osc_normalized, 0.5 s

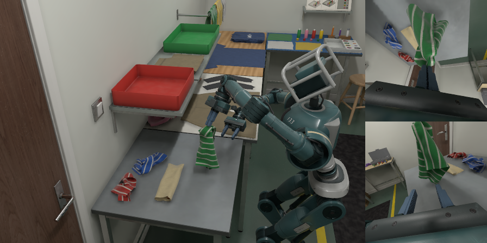R 411 -66 120, 29 92 -25, 95 -30 -1, 48. L 486 108 290, 35 45 -82, -79 61 0, 2. Base. Camera 267 1436 1095, 22 -83 -51, -97 -24 -3

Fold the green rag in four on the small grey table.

[0.000, 0.000, 0.000, 0.000, 0.000, 0.000, 0.12, 0.000, 0.000, 0.000, 0.000, 0.000, 0.000, 1.00, 0.000, 0.000, 0.000]
